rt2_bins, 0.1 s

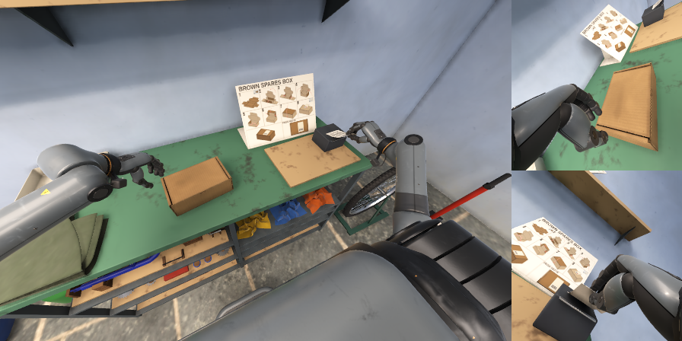R 513 -657 142, 77 0 -64, 64 1 77, 0, tips 17 39 123, 24 51 125, 6 52 124, -13 47 120. L 574 140 160, 6 -5 -100, -77 63 -7, 31, tips 17 -23 124, 26 -70 124, 6 -71 125, -15 -71 121. Base. Head -24 50. Camera 119 -31 608, 60 -26 -76, -40 -92 0

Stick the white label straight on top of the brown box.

0 127 129 144 128 128 128 255 128 128 128 128 128 128 128 128 128 128 128 128 129 127 128 128 129 126 172 128 128 128 128 128 128 128 128 128 128 128 128 128 128 128 128 128
